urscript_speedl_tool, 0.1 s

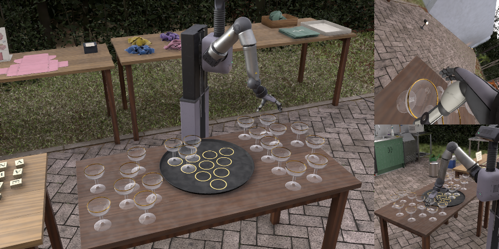R 423 907 1791, -1 100 0, 99 1 11, 81, tips 12 -21 97, 17 99 98, 4 100 99, -11 101 96. Base. Camera 1055, -1 48 88, 100 3 0

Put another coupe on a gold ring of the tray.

speedl(in_tool([0.003, 0.000, 0.084, 0.00, 0.00, 0.00]), a=5)
rq_move(0)
set_thumb([0.000, 0.000, 0.000])
set_index([0.000, 0.000, 0.000])
set_middle([0.000, 0.000, 0.000])
set_ring([0.000, 0.000, 0.000])
set_base([0.000, 0.000, 0.00])
